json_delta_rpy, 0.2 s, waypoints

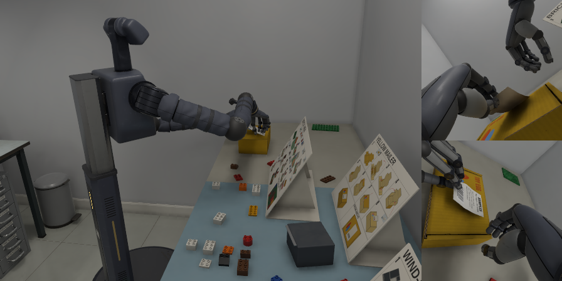R 666 -109 136, 5 1 -100, 97 24 6, 21, tips 15 29 125, 21 65 125, 4 65 125, -12 66 122, -28 67 109. L 696 20 139, 68 -55 -49, -29 40 -87, 0, tips 15 -42 123, 20 -53 125, 3 -53 125, -12 -48 121, -27 -49 110. Base. Camera -397 -1396 726, 48 80 -36, 84 -53 -5

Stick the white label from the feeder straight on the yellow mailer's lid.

{"right": {"position": {"x": 0.6, "y": -0.5, "z": -0.2}, "rotation": {"roll": 0.1, "pitch": -0.4, "yaw": 0.0}, "thumb": {"thumb_x": 0.1, "thumb_y": -0.3, "thumb_z": 0.1}, "index": {"index_x": 0.0, "index_y": 0.1, "index_z": 0.6}, "middle": {"middle_x": 0.0, "middle_y": 0.0, "middle_z": -0.6}, "ring": {"ring_x": 0.0, "ring_y": 0.9, "ring_z": 0.0}, "little": {"little_x": -0.1, "little_y": 0.6, "little_z": 0.0}}, "left": {"position": {"x": -8.6, "y": 7.6, "z": -33.0}, "rotation": {"roll": 0.0, "pitch": 0.1, "yaw": 0.0}, "thumb": {"thumb_x": -1.0, "thumb_y": -10.0, "thumb_z": -4.0}, "index": {"index_x": -0.4, "index_y": 8.7, "index_z": -3.6}, "middle": {"middle_x": 1.3, "middle_y": 3.6, "middle_z": -1.3}, "ring": {"ring_x": -0.5, "ring_y": -0.1, "ring_z": 0.1}, "little": {"little_x": 0.0, "little_y": 0.1, "little_z": 0.0}}, "base": {"forward": 0.0, "left": 0.0, "turn_left": 0.1}}
